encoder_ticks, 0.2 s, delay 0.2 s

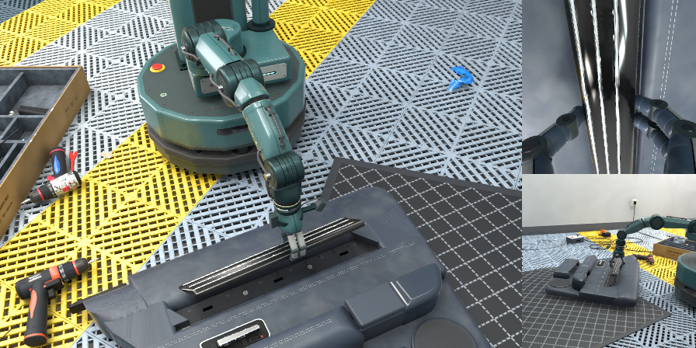R joints 25 -35 78 45 0 52 2, 649 19 132, 9 1 -100, 99 13 9, 40, tips 0 -27 122, 10 27 123, -10 27 123. Torso joints 21. Camera 1349 -188 1049, -72 15 -68, 26 96 -6
2333,1653,2938,2555,2045,2636,2076,40,0,-27,122,10,27,123,-10,27,123,21

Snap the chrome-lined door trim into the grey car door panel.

2236,1765,3041,2446,2041,2635,2059,26,0,-10,117,10,12,120,-10,12,119,21
